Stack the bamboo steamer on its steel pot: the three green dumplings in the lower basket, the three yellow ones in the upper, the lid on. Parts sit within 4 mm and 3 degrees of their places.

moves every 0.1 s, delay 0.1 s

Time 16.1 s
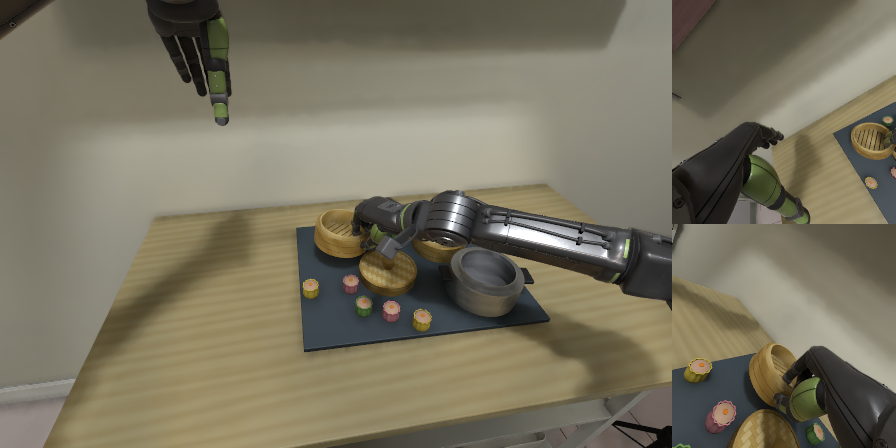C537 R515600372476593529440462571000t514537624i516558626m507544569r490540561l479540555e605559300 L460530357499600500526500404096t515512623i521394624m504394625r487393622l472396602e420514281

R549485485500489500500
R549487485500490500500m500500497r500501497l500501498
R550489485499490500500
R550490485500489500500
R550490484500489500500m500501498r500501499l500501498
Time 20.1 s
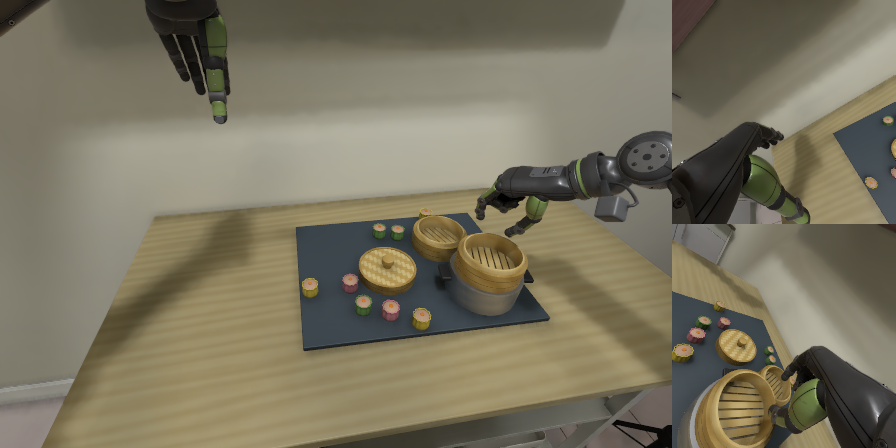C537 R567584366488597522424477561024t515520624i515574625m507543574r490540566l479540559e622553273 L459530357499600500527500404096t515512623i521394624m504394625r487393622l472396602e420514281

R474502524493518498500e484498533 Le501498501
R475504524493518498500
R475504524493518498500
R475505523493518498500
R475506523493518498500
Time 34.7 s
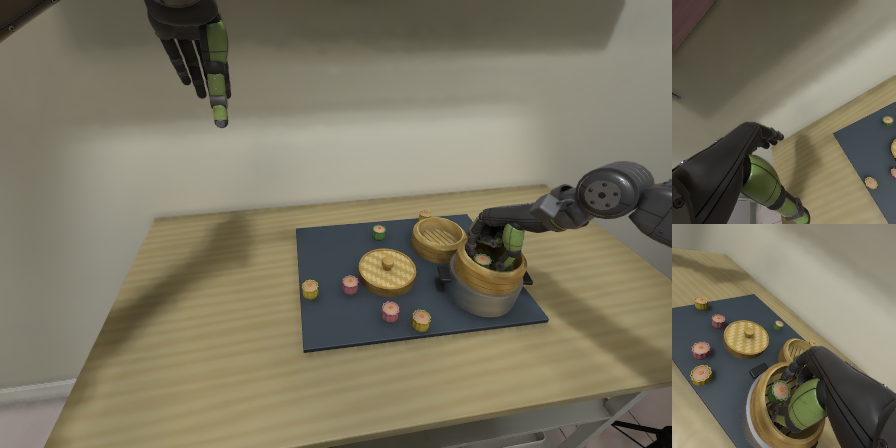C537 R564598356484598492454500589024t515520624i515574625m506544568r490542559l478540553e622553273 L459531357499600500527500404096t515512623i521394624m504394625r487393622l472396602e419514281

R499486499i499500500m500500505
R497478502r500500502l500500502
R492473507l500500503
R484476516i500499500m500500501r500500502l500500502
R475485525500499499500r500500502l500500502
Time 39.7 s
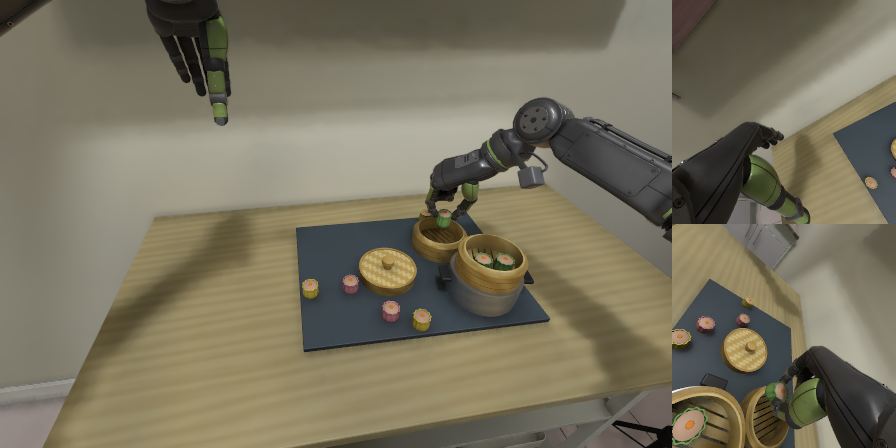C537 R554586375504598518402500521011t515528624i515565625m507544564r490541558l479540552e608552297 L460530357499600500527500404096t515512623i521394624m504394625r487393622l472396602e419514281

R532487471499488500500m500501499r500501499l500501499
R526497477499492500500
R517506485499496500500
R508510492m500501500r499501499
R501507497
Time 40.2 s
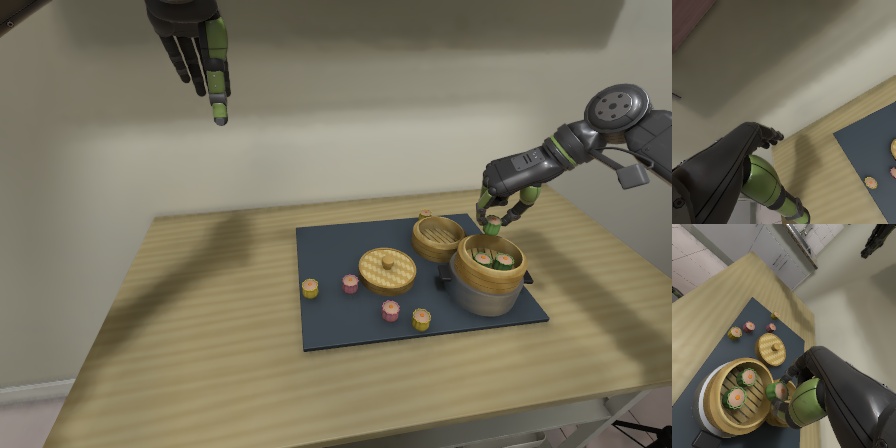C537 R568584364501598517400500506011t515528624i515565625m507544563r490542556l478541551e614553288 L459530357499600500527500404096t515512623i521394624m504394625r487393622l472396602e419514281

hold
R499499499
hold
R500500498
R500509498
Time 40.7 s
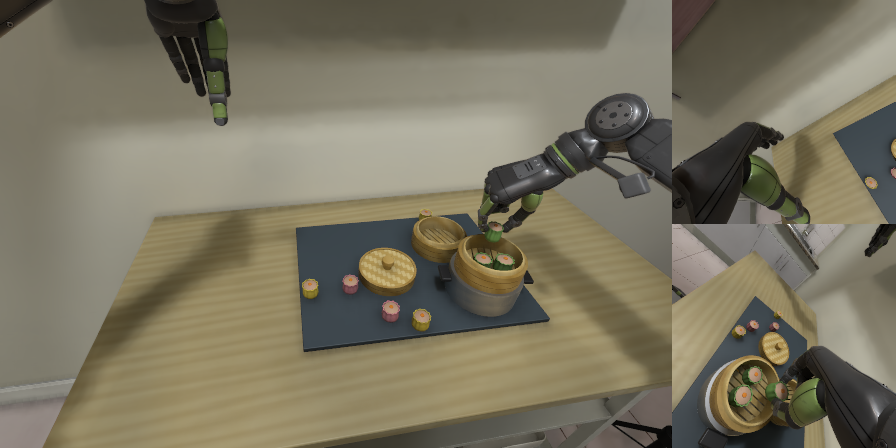C537 R569585363501599517400500506011t515529624i515565625m507545563r490542556l478541551e615553288 L459530357499600500527500404096t515512623i521394624m504394625r487393622l472396602e419514281

R500518499
R500521499
R500519499
R500515498
R500510498t501508498i501492498
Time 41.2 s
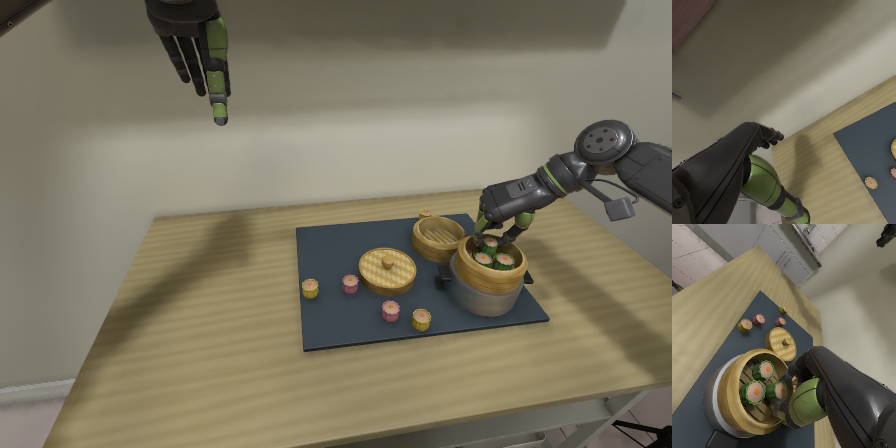C537 R569596363501599517400500506011t515529624i515565625m507545563r490542556l478541551e615555287 L459530357499600500527500404096t515512623i521394624m504394625r487393622l472396602e419514281

R499505499t500503499i500497499
R499502499t500499500i500501500
Rt500497500i500503500
Rt500495500i500505500
Rt500493500i500508500m500499505r500500503l500500503
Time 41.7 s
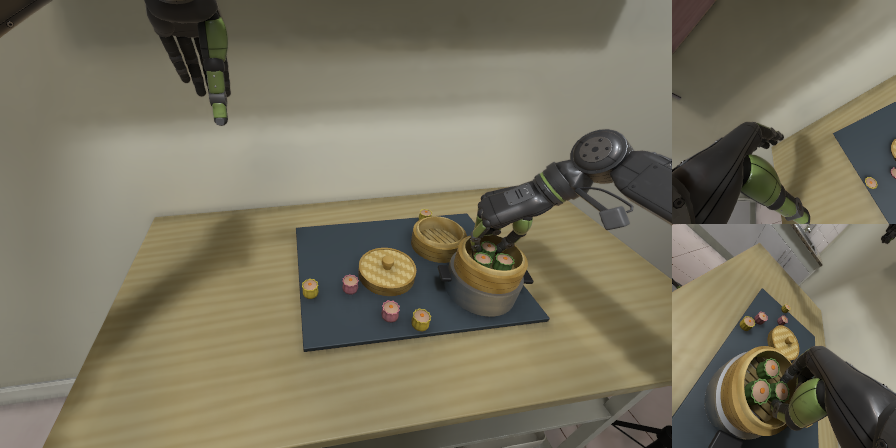C537 R569598363501599517400500506015t515526624i515567625m507545563r490542556l478541551e615556287 L459530357499600500527500404096t515512623i521394624m504394625r487393622l472396602e419514281

Rm500498507r500499504l500499503
Ri500504500m500498507r500498507l501497504
R499494499m500500506r500500504l501498505
R499487499m500500505r500500504l500500503
R499481503t500504501i500496501r500500504l500500504e497494506
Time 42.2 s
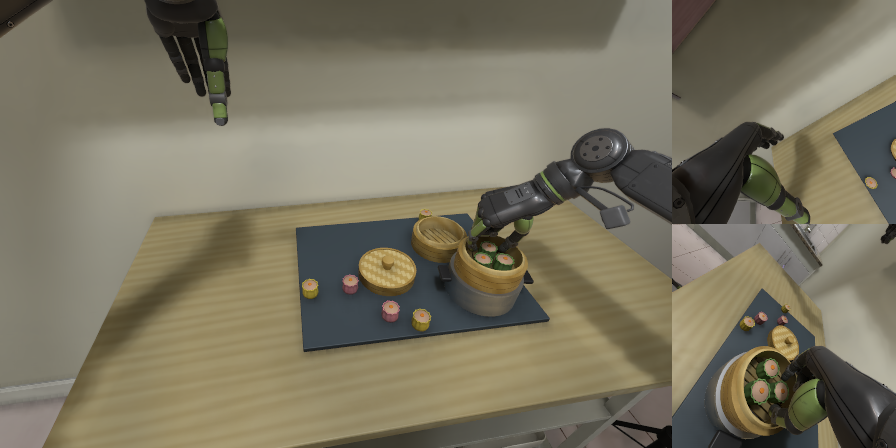C537 R569597363501599517400500506024t515520624i515574625m507543571r490541562l479539557e615556287 L459530357499600500527500404096t515512623i521394624m504394625r487393622l472396602e419514281

R499479511e493493512
R499483520i500495500
R499493528t500501500
R500499530500501502500t501506499i501493499m500500499r500500499l501500499
R501504525499505506500t500503500i500498500m499500500r500499500l501500500
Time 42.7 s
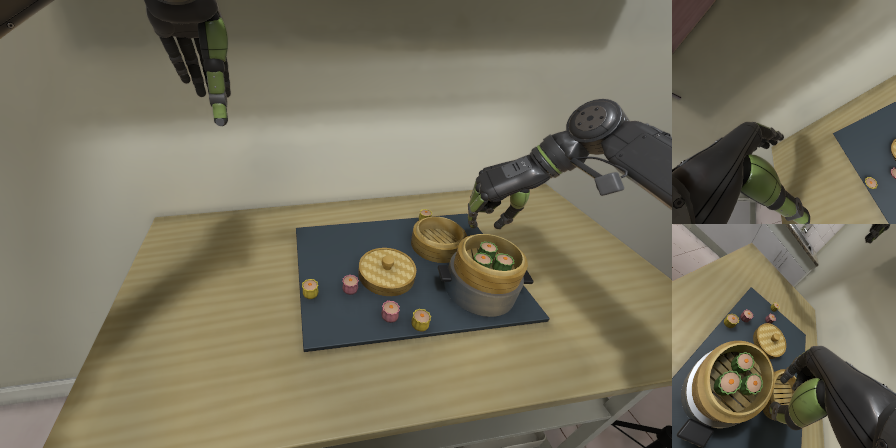C537 R569590375499599517400498506016t515524624i515568625m507543574r490541566l478539560e608554297 L459530357499600500527500404096t515512623i521394624m504394625r487393622l472396602e419514281

R502506519499509510500t500505499i500496499
R502506515499511512500t499500500i499501500r500500501
R501508513498511513500t500499500
R500511512498511513500
R500513510498511513500
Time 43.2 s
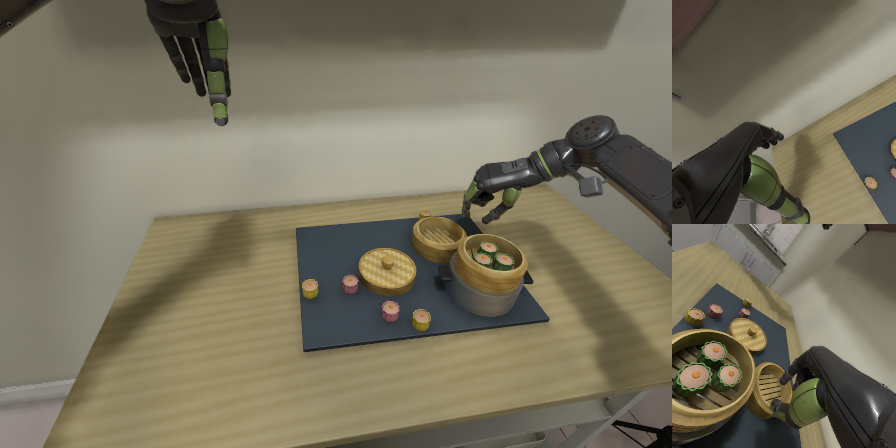C537 R569594384482597514405479523013t515527624i515567625m506543574r490540566l479539560e604557300 L460530357499600500526500404096t515512623i521394624m504394625r487393622l472396602e419514281

R501515507498511513500
R501515504499510511500
R501513501499506507500
R500509499500503503500
R499504499
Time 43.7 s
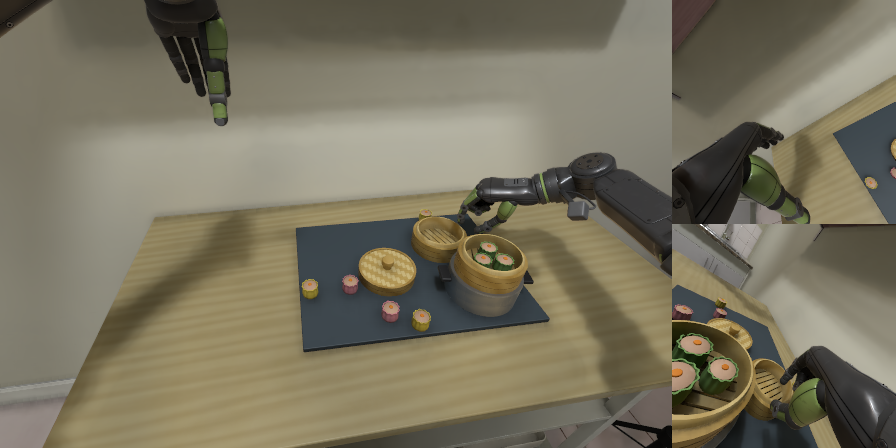C537 R569603387466593516415463539013t515526624i515567625m506543574r490540566l479539560e605564299 L459530357499600500527500404096t515512623i521394624m504394625r487393622l472396602e419514281

hold
hold
R499508499
R499517500500499501500
R499521500
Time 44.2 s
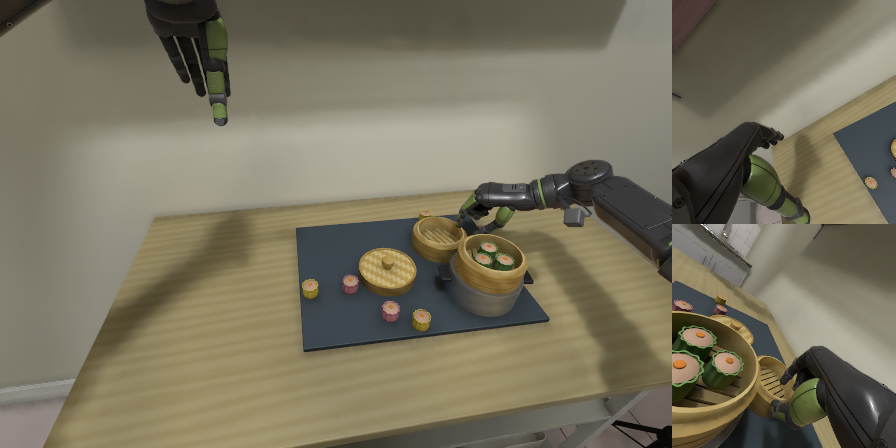C537 R569606387466593516415463539013t515526624i515567625m506543574r490540566l479539560e605565299 L459530357499600500527500404096t515512623i521394624m504394625r487393622l472396602e419514281

R499519499499500500500t500505500i500496500e494505505
R500515498
R499509498i500495500
R499504498t500504500i501495500
Rt500504500i501495500
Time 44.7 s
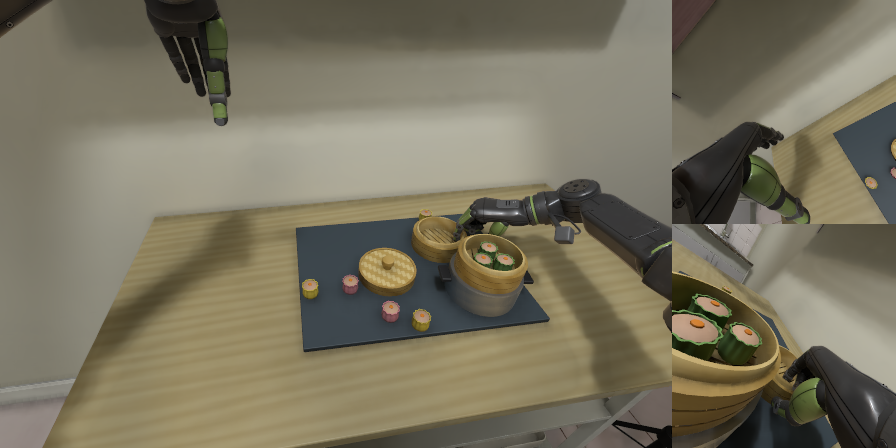C537 R569615387466593515416463539006t515532624i515562625m506543574r490540566l479539560e602568300 L459530357499600500527500404096t515512623i521394624m504394625r487393622l472396602e419514281

Ri501495500
Rt500504500i500495500
Rt499500500i500499500
Rt500504498i500496498r500500499l500500499
R499498499t501508497i501492497m501500497r500500497l500500498
R499490499t502511496i502489496l501500497
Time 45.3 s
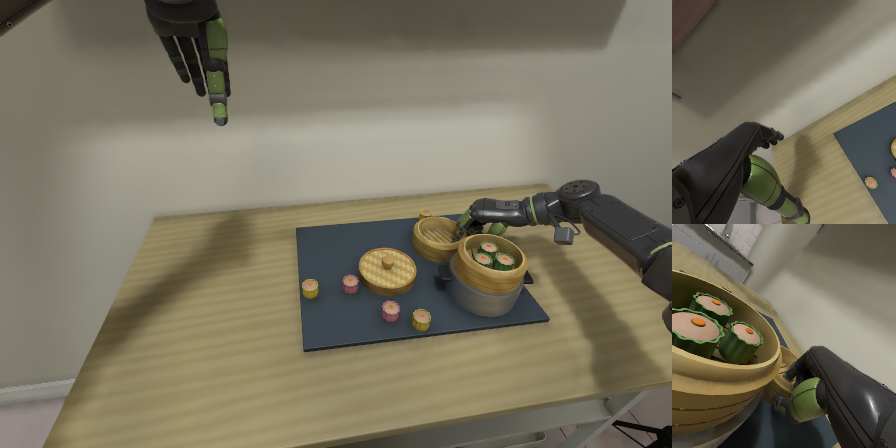C537 R569615387466593515416463539001t515535624i516558625m506543573r490540565l479539559e602568300 L459530357499600500527500404096t515512623i521394624m504394625r487393622l472396602e419514281

R499478498t501511497r500500497
R500464497501499500500m500500497r500500497l501501497
R501452495501497500500m500500497r500500497
R503446491500496500500m500500497r500500497l500500498
R505447486500495500500m500500497r500500497l500500498
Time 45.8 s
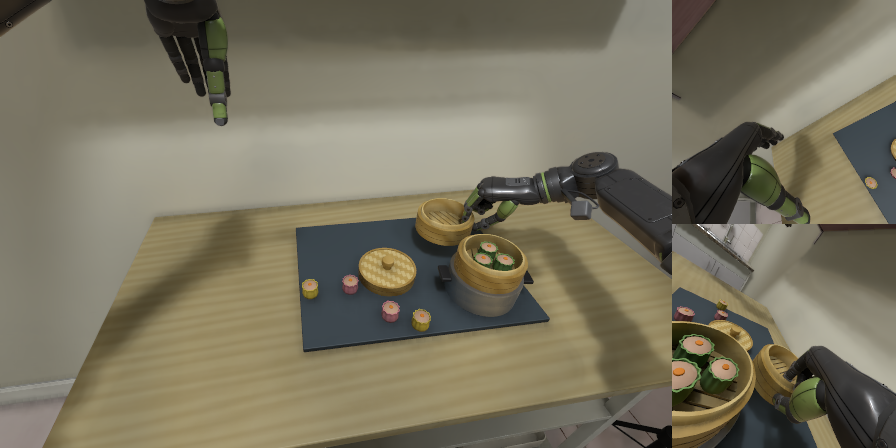C537 R570595386466593514414463535000t515536624i517557625m507543568r490540561l479540555e605561299 L459530357499600500527500404096t515512623i521394624m504394625r487393622l472396602e419514281

R508454477500494501500e512481488
R511464467500494501500m500500497r500501497l500501498e518486479
R516479458500495500500
R518493453500495500500
R517502455499495501500m500501498r500501499l500501499
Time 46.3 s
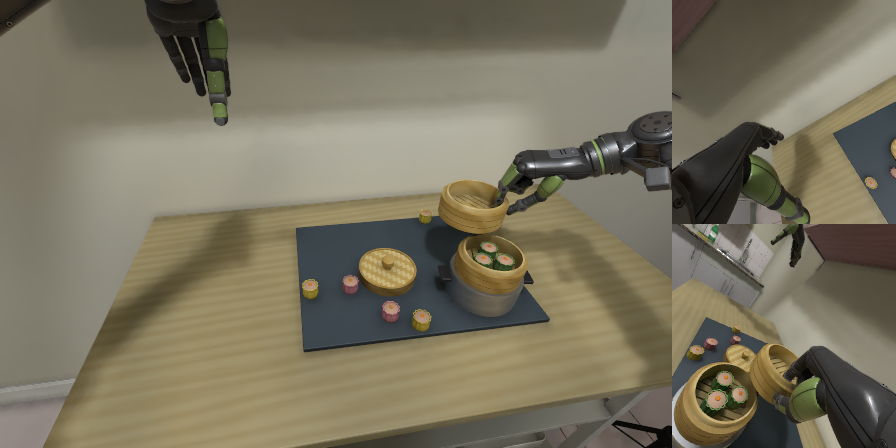C537 R577580367465593511411463526000t515536624i517557625m507543565r490541557l478540552e616555285 L459530357499600500526500404096t515512623i521394624m504394625r487393622l472396602e419514281

R514505461499496501500
R509507473
R505507484500499500500m500501499r500501499l500501499
R501504493
R499501497
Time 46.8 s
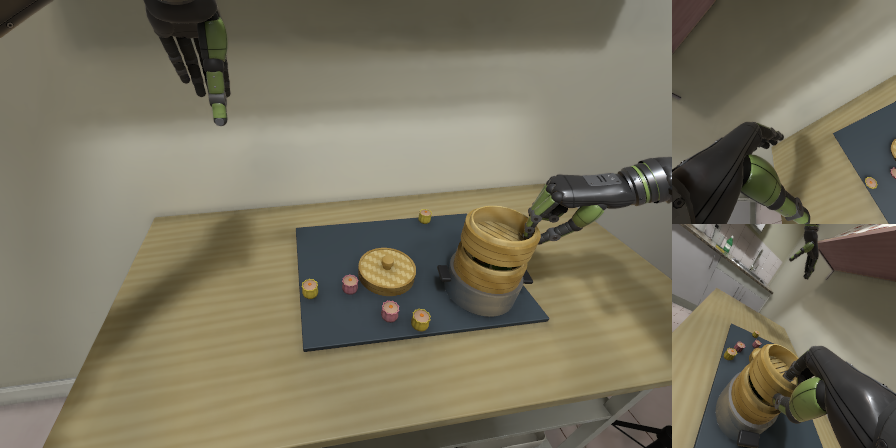C537 R582584355464593509410463523001t515536624i517557625m507545563r490542556l478542551e622554274 L459530357499600500527500404096t515512623i521394624m504394625r487393622l472396602e419514281

hold
R500498499
R500499499
R500503499
R500507499
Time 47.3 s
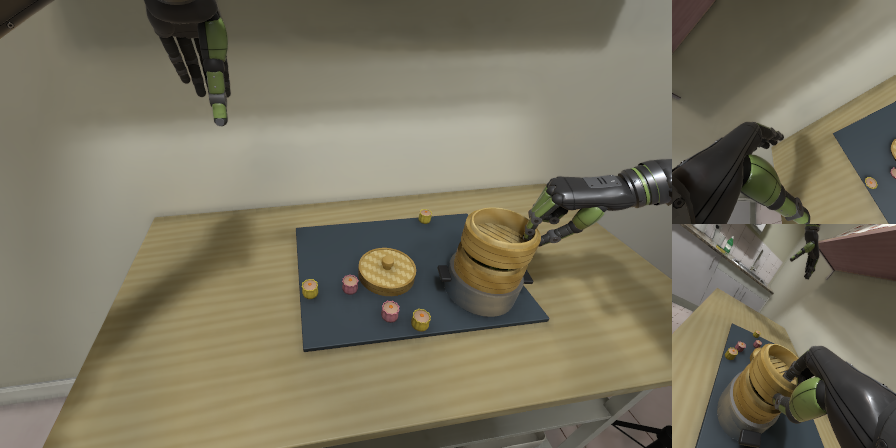C537 R582585355464593509410463523001t515536624i517557625m507545563r490542556l478542551e622554274 L459530357499600500527500404096t515512623i521394624m504394625r487393622l472396602e419514281

R500508499
R499507498
R499506498
R499505499t502507498i501492498
R499503499t500502499i500497499
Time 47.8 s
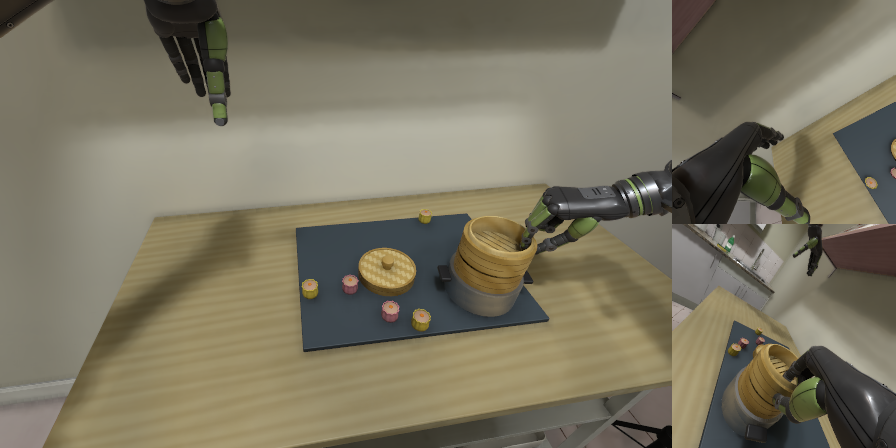C537 R582589355464593509410463523001t515536624i517557625m507545563r490542556l478542551e622554274 L459530357499600500527500404096t515512623i521394624m504394625r487393622l472396602e419514281

Rt500499500i500501500
Rt500497500i500503500
Rt500495500i500505500
Rt500490500i499510499m500498503r500500503l501498502
Rt500493500i499508500m500499504r500499504l500499503
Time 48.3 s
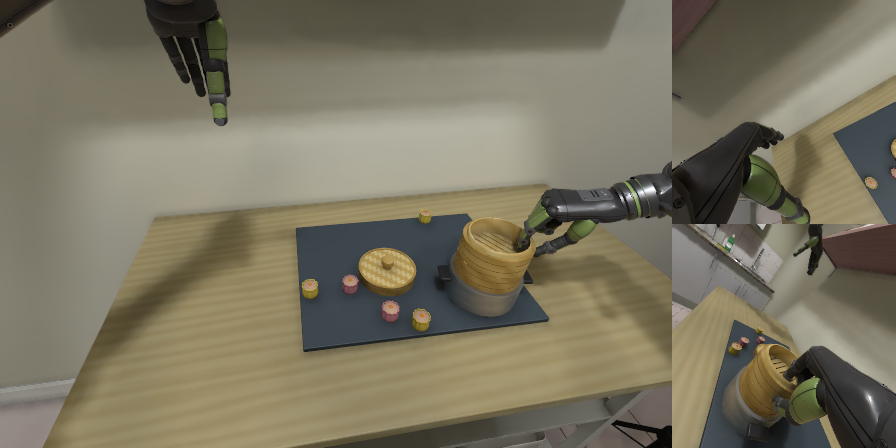C537 R582590355464593509410463523009t515530624i516563625m507545563r490542557l478542551e622555274 L459530357499600500527500404096t515512623i521394624m504394625r487393622l472396602e419514281

Ri499505500m500499509r500500505l500499504
R499494499m500499507r500499504l500499503
R499486499m499500506r499500504l501497504
R496475499t500494500i500506500r500500502l501498503
R490464499m500500502r500500502l501499503
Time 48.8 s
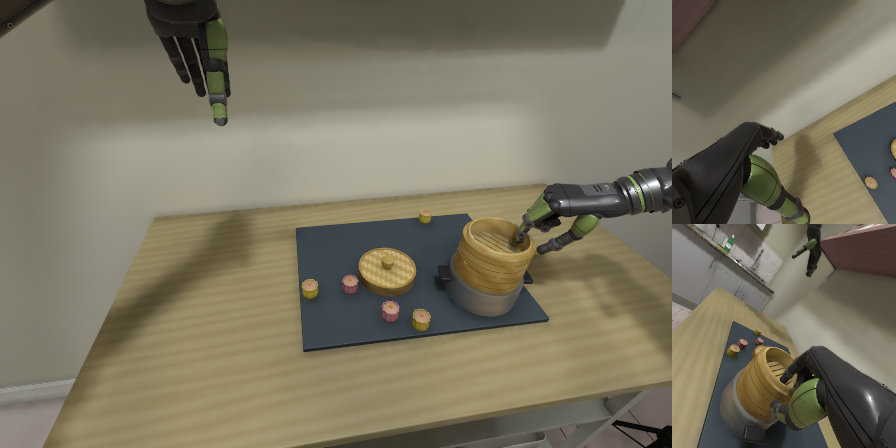C537 R581585355464593509410462523017t515525624i515569625m506543573r490541563l479538557e622554274 L459530357499600500527500404096t515512623i521394624m504394625r487393622l472396602e419514281

R479463499499500498500r500500502
R466470499499500496500m500500501
R455482500499500495500r500499501l500501501
R450494500499500495500r500499501
R447503500499500495500e492500518
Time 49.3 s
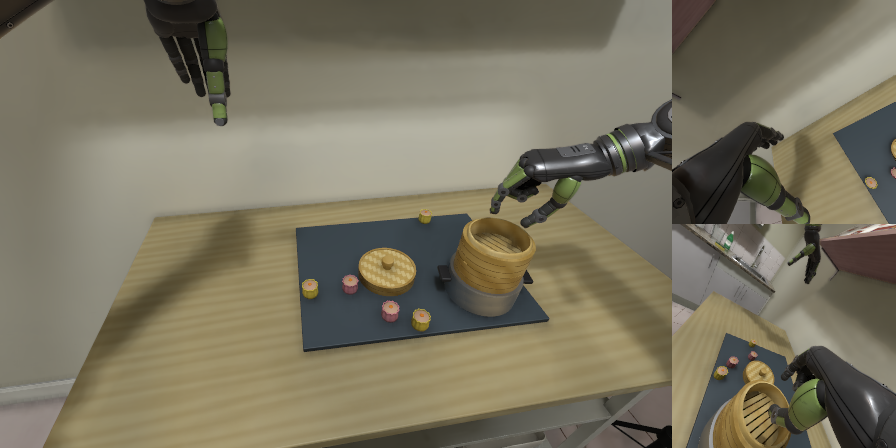C537 R563573355470595507408470524024t515520624i515574625m506543574r490541565l479539559e619554280 L459530357499600500527500404096t515512623i521394624m504394625r487393622l472396602e419514281

R447509500498500494500e490501520
R448513499499500494500e488501522
R449517499499500494500
R450517499499500494500
R450519499499500494500
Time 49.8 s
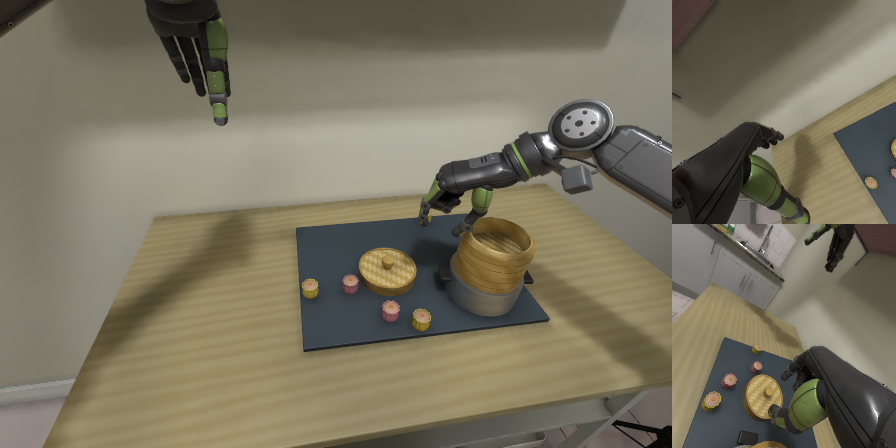C537 R538580356481598505405480525024t515520624i516574625m506543574r490540566l479539559e614554289 L459530357499600500527500404096t515512623i521394624m504394625r487393622l472396602e419514281

R450520500499500494500
R450520500499500495500e474501528
R451520500499500495500
R451519499499500494500
R451520499499500494500
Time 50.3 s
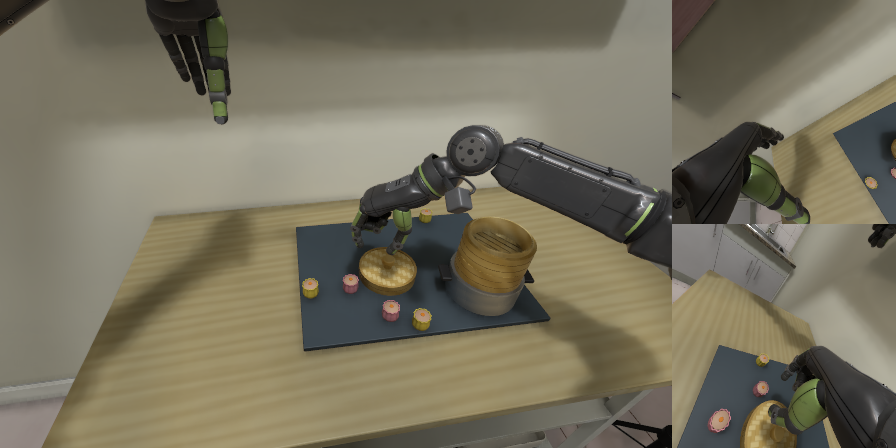C537 R512591356492600502404491525024t515520624i516574625m506543574r490540566l479539559e600555305 L460530357499600500527500404096t515512623i521394624m504394625r487393622l472396602e420513281

R451521499499500494500
R456520500499500496500
R462518499500500498500
R472515499
R482511499501500499500
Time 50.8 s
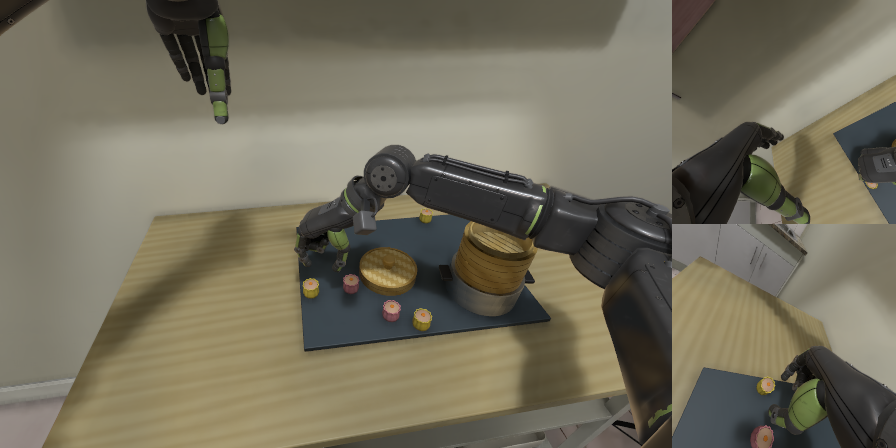C537 R488603356500600499403500525024t515520624i516574625m506543574r490540566l479539559e579559318 L460530357499600500527500404096t515512623i521394624m504394625r487393622l472396602e420513281

R490507499
hold
hold
hold
hold
R498507498e499501500
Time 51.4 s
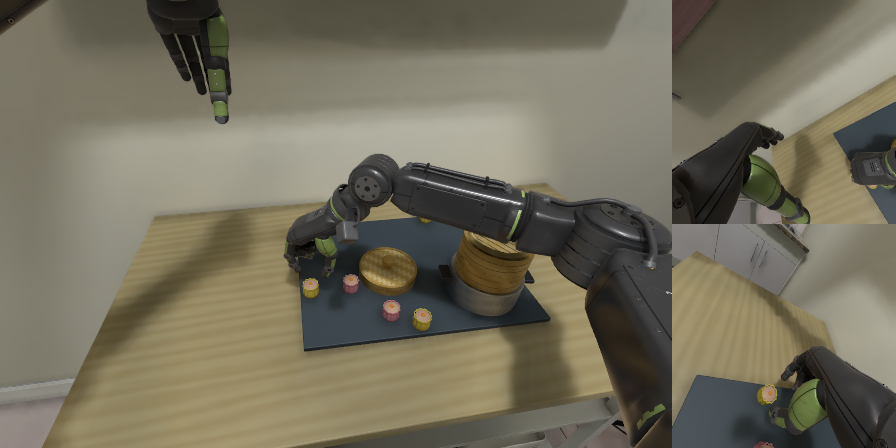C537 R485605356500600500403500525024t515520624i516574625m506543574r490540566l479539559e576560319 L460530357499600500526500404096t515512623i521394624m504394625r487393622l472396602e420513281

R497515498e498504500
R497517498
R498516499500501500500t500504500i499496500
R499513499
R500510498i500496500
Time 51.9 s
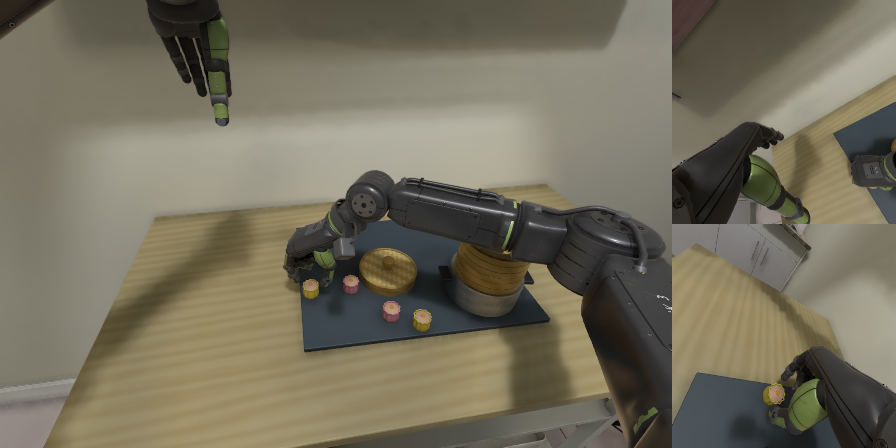C537 R484613356500600500403500526022t515521624i515573625m506543574r490540566l479539559e576564318 L460530357499600500527500404096t515512623i521394624m504394625r487393622l472396602e420514281

Rt500503501i500495500
R500500499t500503501i500495500
Ri500495500
Rt500505500i500495500
R500498499t500504499i500496499
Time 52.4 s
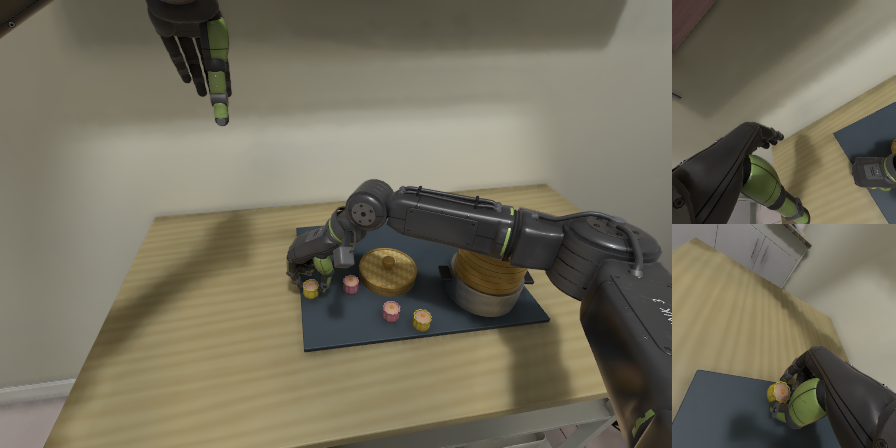C537 R485615356500600500403500526016t515525625i515568626m506543574r490540566l479539559e576564318 L460530357499600500527500404096t515512623i521394624m504394625r487393622l472396602e420514281

R500491499t500509498i501492498m500500498r500500498l500500498
R502482500t501513496i502487496m500500497r500500497
R511472500500499500500m500500497l501500497
R521466500t501514496i502486496m500500497r500500497
R531465502500498500500t501513497m500500497r500500497l501501498
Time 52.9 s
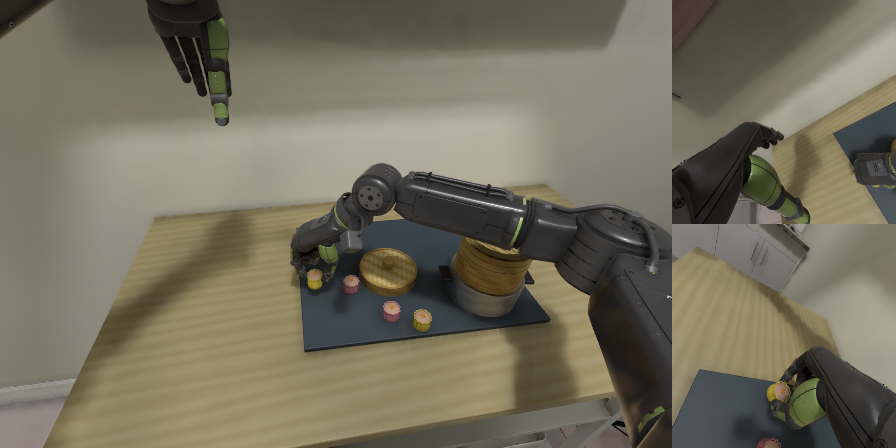C537 R488607356500600500403500525012t515528624i515566625m506543571r490540563l479539557e578562318 L460530357499600500527500404096t515512623i521394624m504394625r487393622l472396602e420514281

R538468503500497500500t501512497m500500497l500500498e525487489
R542471503500496500500m500500497r500500497l500500498e526488487
R543474502499496500500e525490486
R544475503499496500500i501489497m500500497r500501497l500501498
R545477503500496500500
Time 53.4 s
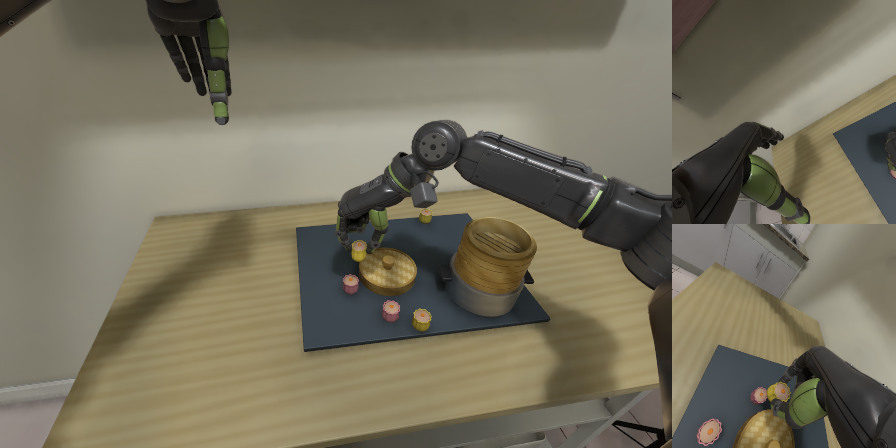C537 R512590359499600500402500518011t515528624i515564625m506544567r490540559l479540554e594554310 L460530357499600500527500404096t515512623i521394624m504394625r487393622l472396602e420513281

R544478503500496500500t501512497m500500497r500501498l500501498
R545479503499497499500
R546479503500497499500
R546479503500496500500m500501499r499501499l500501499
R546480503500496500500
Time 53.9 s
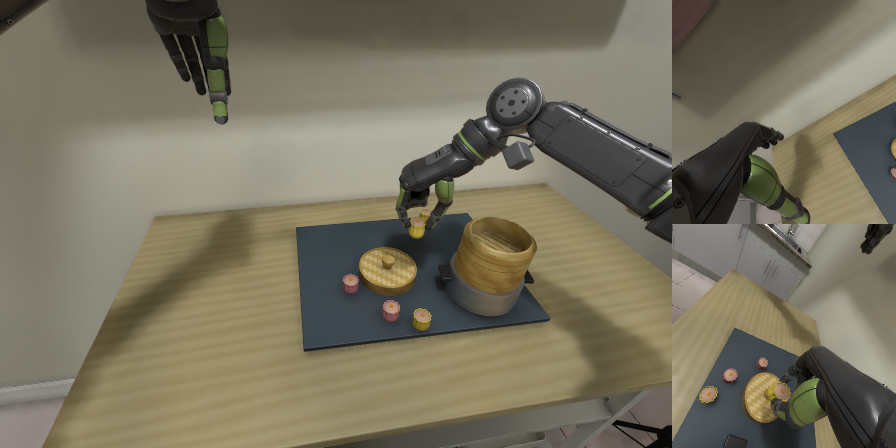C537 R538579361499600500401499512010t515529624i515564625m506544564r490541557l478541552e603552302 L460530357499600500527500404096t515512623i521394624m504394625r487393622l472396602e420513281

R546481503500496499500e507492493
R547484503500496499500e506493494
R546487503500497499500e505495494
R540495503500498500500e504497496
R532501502
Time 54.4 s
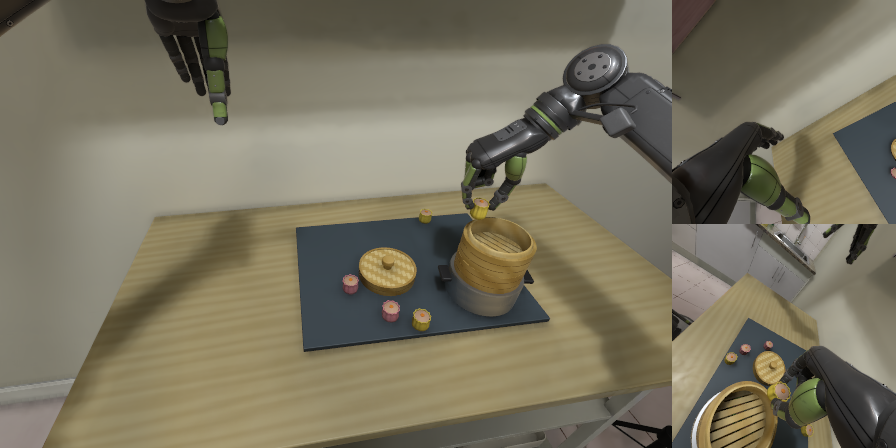C537 R562572363499600500400499505011t515529624i515564625m506545563r490542556l478542551e606549298 L460530357499600500526500404096t515512623i521394624m504394625r487393622l472396602e419514281

R521507501500499499500
R510510499
R502506499
hold
hold
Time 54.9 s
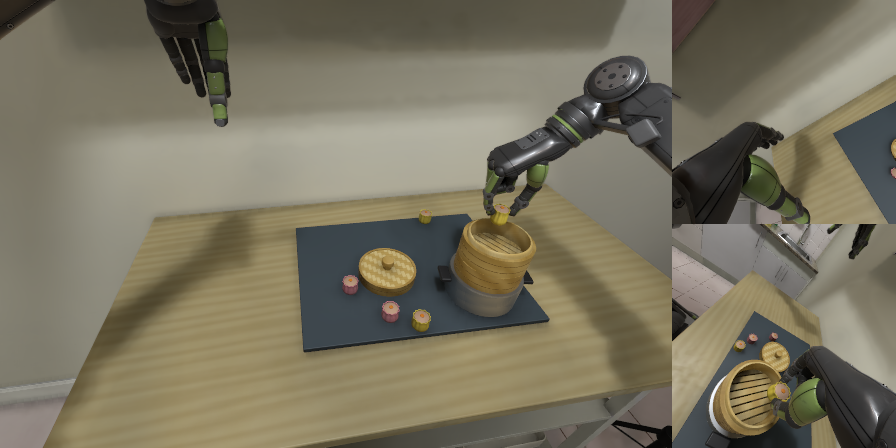C537 R568576363500600500400500505011t515529624i515564625m506545563r490542556l478542551e608551297 L459531357499600500527500404096t515512623i521394624m504394625r487393622l472396602e419514281

hold
R500509498
R500519498
R500522498
R500519499
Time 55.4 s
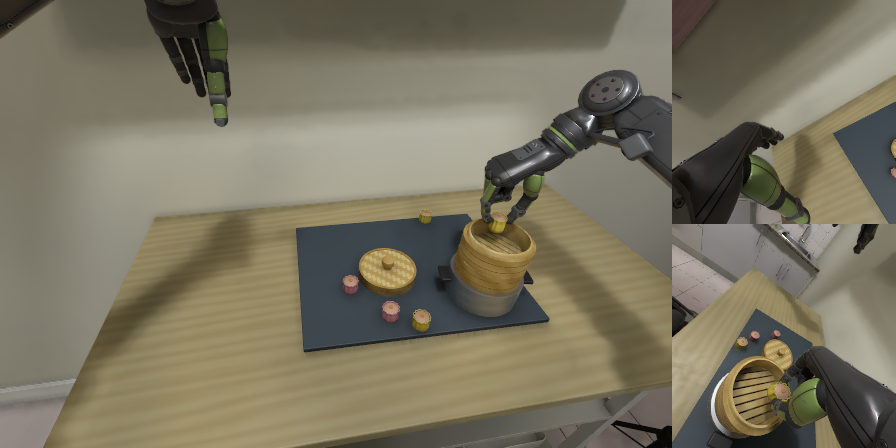C537 R569583363500600500400500505011t515529624i515564625m506545563r490542556l478542551e609553296 L459530357499600500527500404096t515512623i521394624m504394625r487393622l472396602e419514281

R499515499
R499510498t501509498i502491498r500501500
R499505498t500503499i500497499
R499502499t500499500i500501500r500499500
Rt500497500i500503500r500499500
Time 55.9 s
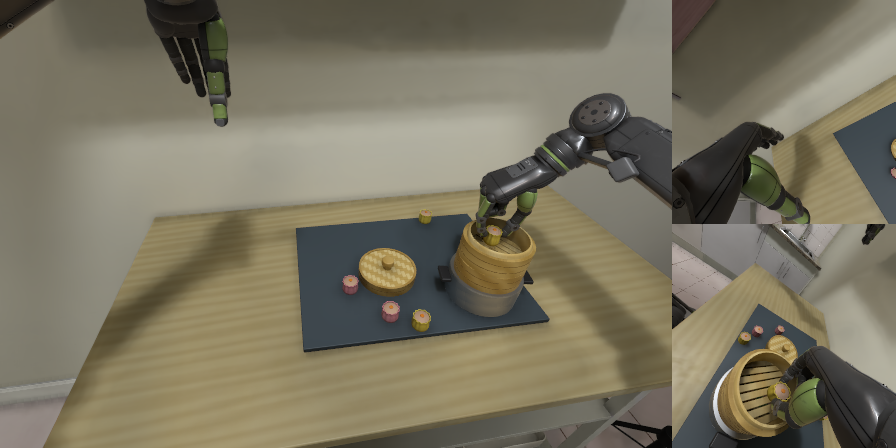C537 R569588363500600500400500505012t515528624i515565625m506545563r490542556l478542551e609555295 L459530357499600500527500404096t515512623i521394624m504394625r487393622l472396602e419514281

R500500499t500495500i500505500
Rt500492500i500508500m500499505r500500503l500498504
Rm500500506r500499504l500499503
Rt500496500m500500506r500499508l501498506
R499494498m500500506l501500503
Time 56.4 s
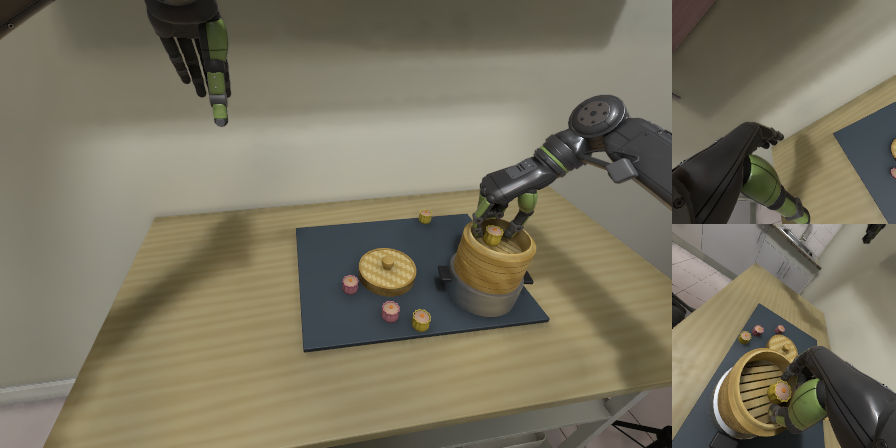C537 R569589363500600500400500505024t515520624i515573625m506544569r490541561l478540555e609555295 L459531357499600500526500404096t515512623i521394624m504394625r487393622l472396602e419514281

R499486498m500499505l500500503
R494480495500501500500r500500502l500500502
R485477489499503500500m500500502
R478479483498508501500r500500501
R474485479498513501500l501500501
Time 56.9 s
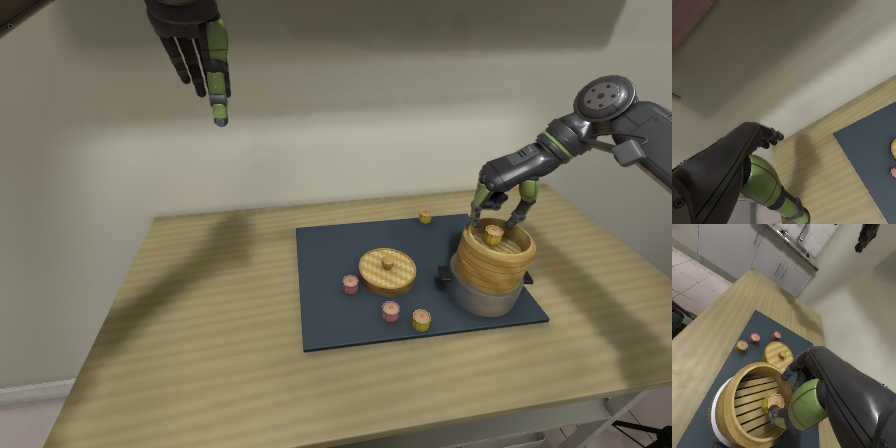C537 R565580360500600499400500508025t515519624i515574625m506543574r490540565l478540558e610553295 L459530357499600500527500404096t515512623i521394624m504394625r487393622l472396602e419514281

R472491478498516502500
R472495478497517502500
R473498479496517502500
R473500479497517502500
R473505480497517502500
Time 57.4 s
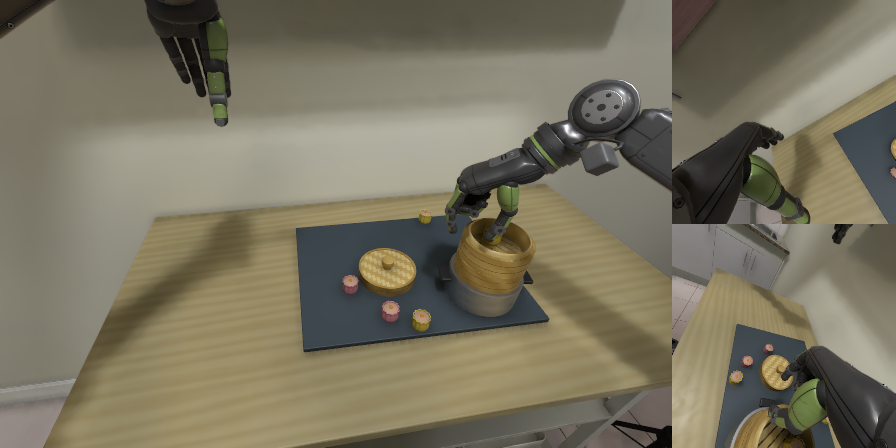C537 R550577349496600494407498537025t515519624i515574625m506543574r490540566l479540559e615553288 L459530357499600500527500404096t515512623i521394624m504394625r487393622l472396602e419514281

R475511480497518502500
R479518482497518502500
R482523485497517502500
R486527489497517502500
R490530492497518501500
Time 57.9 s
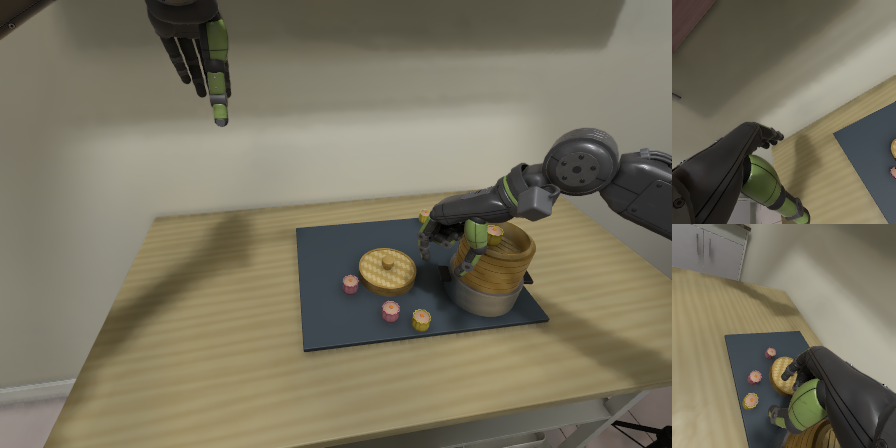C537 R538587341490599491424498565025t515519624i515574625m506543574r490540566l479540559e618554282 L460530357499600500527500404096t515512623i521394624m504394625r487393622l472396602e419514281

R493531494497516501500
R495532495498513501500
R498527496499509501500
R499520498
R499512498500501500500
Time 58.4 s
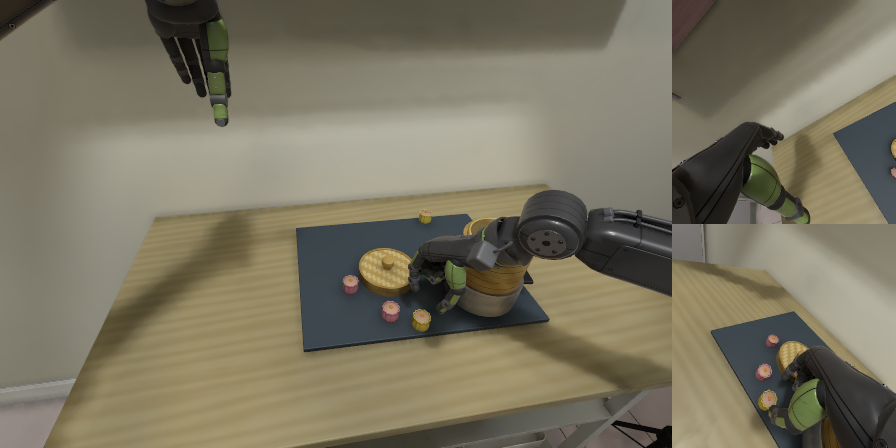C537 R536604338486598490442500582025t515519624i515574625m506543574r490540566l479540559e619556280 L460530357499600500527500404096t515512623i521394624m504394625r487393622l472396602e419514281

hold
hold
hold
R500507499e500498501
R500515499
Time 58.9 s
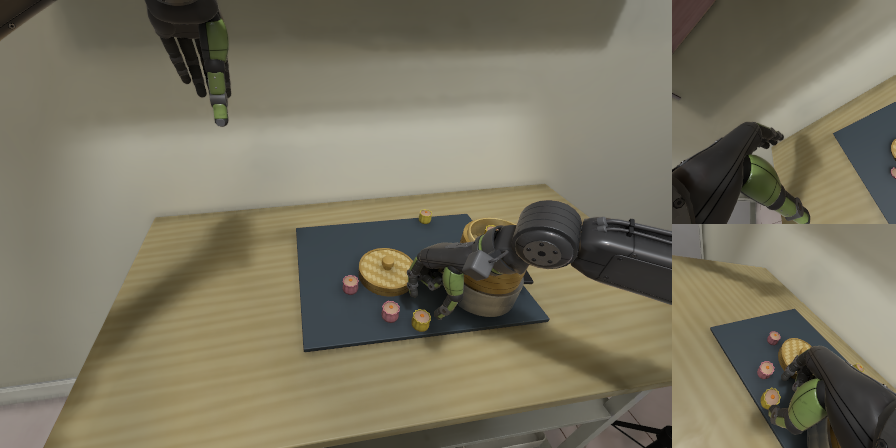C537 R535606338486598490442500582025t515519624i515574625m506543574r490540566l479540559e619556280 L460531357499600500527500404096t515512623i521394624m504394625r487393622l472396602e419514281

R499517500500501500500
R499516499t500504500i500496500
R499513499500500500500
R500509498t500504500i500496500
R500504499t500503500i500496500
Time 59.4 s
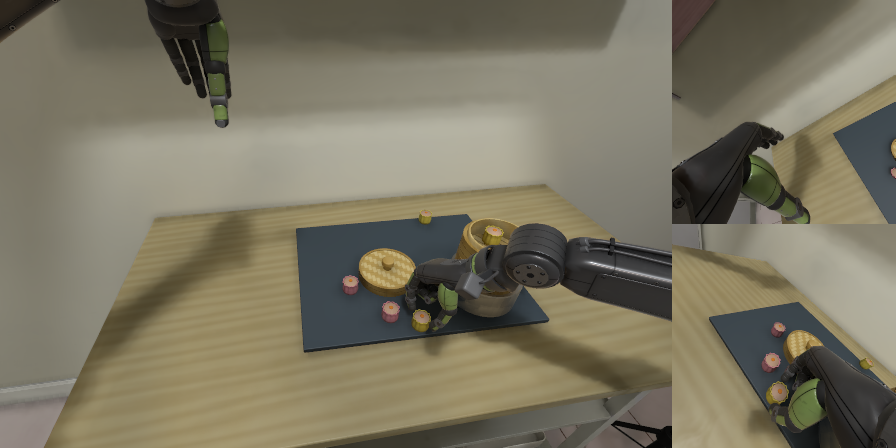C537 R535615338486598490442500582019t515523624i515571625m506543574r490540566l479540559e619558281 L460531357499600500527500404096t515512623i521394624m504394625r487393622l472396602e419514281

Rt500503500i500496500
R499499499t500503500i500496500
Rt500503500i500496500
R499497499t500499500i500499500
R499491499t500505499i500495499m500500499r500500499
R499482499t501510498i501491498m500500497r500500497l500500497
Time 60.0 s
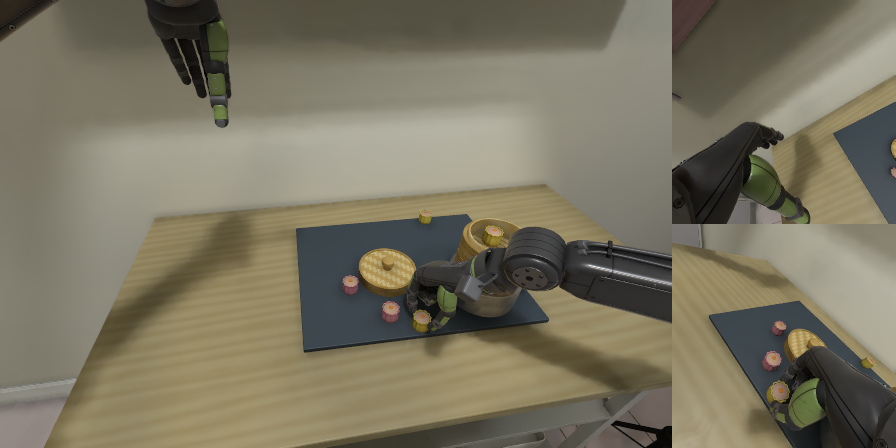C537 R535615338486598490443500582016t515524624i515567625m506543574r490540566l479540559e619558281 L459531357499600500527500404096t515512623i521394624m504394625r487393622l472396602e419514281

R500470499t501513497i502489497
R501460500500501500500i502489497m500500497r500500497
R503454501500503500500t501512497i502487496m500500497r500500497l501501498
R505451503500504500500i501488497m500500497l501501498
R509450506500504500500m500500497r500500497l501501498
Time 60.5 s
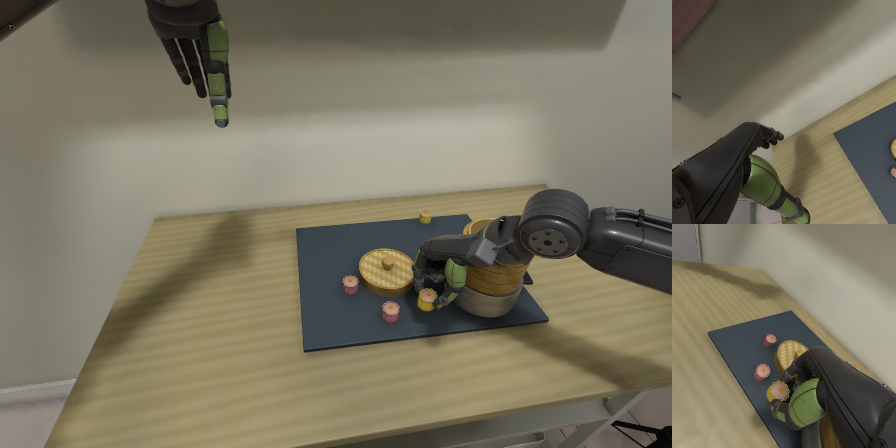C537 R537597339485598490445500584012t515528624i516565625m507544570r490540562l479540556e619554280 L460531357499600500527500404096t515512623i521394624m504394625r487393622l472396602e419514281

R513453508500503500500m500500497r500500497l500500498
R521460512500503500500
R528467517500504499500m500500497r500501497l500500498
R534479521500504500500
R537490522500503500500
